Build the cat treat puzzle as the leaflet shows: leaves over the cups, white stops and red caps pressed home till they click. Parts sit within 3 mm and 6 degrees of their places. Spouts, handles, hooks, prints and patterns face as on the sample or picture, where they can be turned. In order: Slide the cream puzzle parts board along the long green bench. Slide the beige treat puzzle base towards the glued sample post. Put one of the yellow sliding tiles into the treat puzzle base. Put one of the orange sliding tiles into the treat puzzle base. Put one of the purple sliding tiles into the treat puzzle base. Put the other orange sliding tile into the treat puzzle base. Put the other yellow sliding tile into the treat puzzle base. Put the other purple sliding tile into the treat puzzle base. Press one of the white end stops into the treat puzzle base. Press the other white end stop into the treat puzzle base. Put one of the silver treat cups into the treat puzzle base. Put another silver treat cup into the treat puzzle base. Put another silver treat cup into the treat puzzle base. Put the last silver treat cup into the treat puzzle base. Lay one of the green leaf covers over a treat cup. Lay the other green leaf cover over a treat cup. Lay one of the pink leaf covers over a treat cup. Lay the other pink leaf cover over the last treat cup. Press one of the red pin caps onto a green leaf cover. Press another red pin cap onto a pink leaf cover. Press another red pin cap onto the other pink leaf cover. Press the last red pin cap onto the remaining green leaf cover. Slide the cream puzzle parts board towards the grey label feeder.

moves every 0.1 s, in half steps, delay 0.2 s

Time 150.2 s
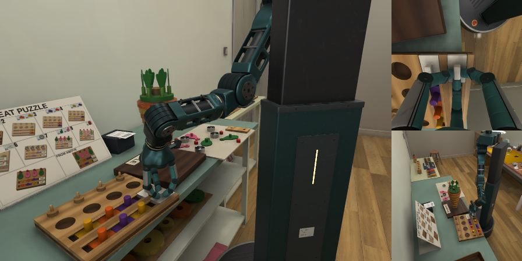C518 R471596408500600500542500409010t500486652i513507652m490506652e529527433

R502518500t501525484i471477475m524486482
R502528500t501525484i471477474
R502536500t500523486i470483478m527484477
R502540502
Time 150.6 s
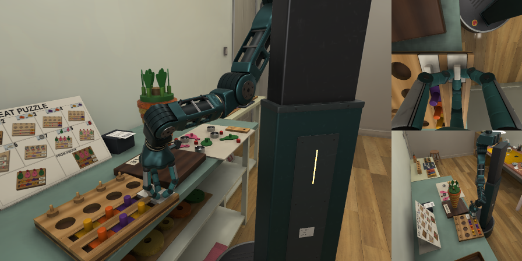C518 R471596408499600500542500409008t500487651i513507651m491505651e528526433

hold
R502532502500500498500
R502522502
R502514502
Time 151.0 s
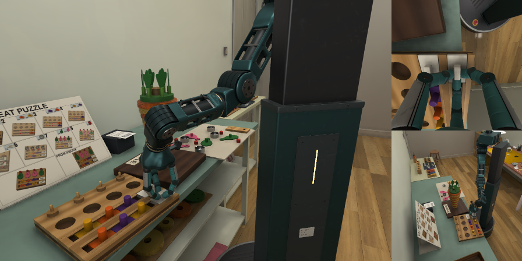C518 R471596408499600500542500409008t500487651i513507651m492505651e528526432

R502504502
R502502502
R502502502
hold
